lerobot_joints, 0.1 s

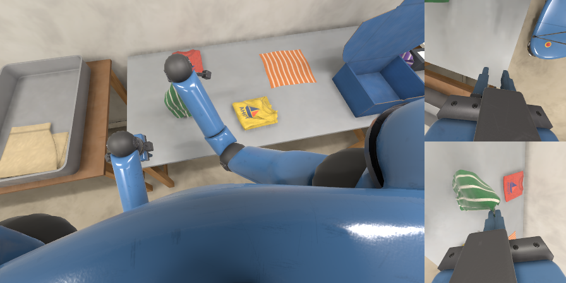R joints -29 27 107 -18 -100 -69, 609 4 1063, 61 0 -79, 79 0 61, 3. L joints -4 -12 136 -1 -109 -87, 386 200 928, 27 0 -96, -96 0 -27, 30. Torso joints 692. Base. Camera 88 -12 1594, 39 -8 -92, -20 -98 0
{"right_j1.pos": -29.2, "right_j2.pos": 26.6, "right_j3.pos": 107.1, "right_j4.pos": -17.7, "right_j5.pos": -99.6, "right_j6.pos": -69.0, "right_grip.pos": 3, "left_j1.pos": -3.6, "left_j2.pos": -11.6, "left_j3.pos": 136.1, "left_j4.pos": -1.0, "left_j5.pos": -108.9, "left_j6.pos": -86.6, "left_grip.pos": 32, "t1.pos": 691.9, "forward.pos": 0.0, "left.pos": 0.0, "turn_left.pos": 0.0}

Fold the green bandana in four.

{"right_j1.pos": -29.8, "right_j2.pos": 23.6, "right_j3.pos": 108.9, "right_j4.pos": -17.3, "right_j5.pos": -99.5, "right_j6.pos": -68.0, "right_grip.pos": 5, "left_j1.pos": -3.6, "left_j2.pos": -11.6, "left_j3.pos": 136.1, "left_j4.pos": -1.0, "left_j5.pos": -108.9, "left_j6.pos": -86.6, "left_grip.pos": 32, "t1.pos": 692.0, "forward.pos": 0.1, "left.pos": 0.1, "turn_left.pos": 0.0}
